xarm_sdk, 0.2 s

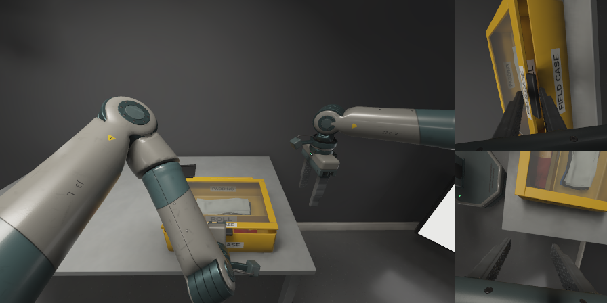R 601 -274 1092, 0 0 -100, 100 0 0, 78. L 524 24 998, 82 -1 -58, -58 1 -82, 31. Base. Head 0 29. Camera 147 -2 1503, 88 0 -48, 0 -100 0
right.set_servo_cartesian([601.2, -273.6, 1092.1, -179.9, -0.1, 90.3])
right.set_gripper_position(520)
left.set_servo_cartesian([524.3, 24.2, 997.7, -125.2, 0.0, -90.9])
left.set_gripper_position(206)
base.move(0.0, 0.0, 0.0)
head.move(0.0, 28.6)

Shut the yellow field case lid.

right.set_servo_cartesian([601.0, -273.5, 1092.1, -179.9, -0.1, 90.3])
left.set_servo_cartesian([522.4, 24.2, 980.8, -124.6, 0.0, -90.9])
left.set_gripper_position(204)
base.move(0.2, 0.0, 0.0)
head.move(0.0, 28.7)
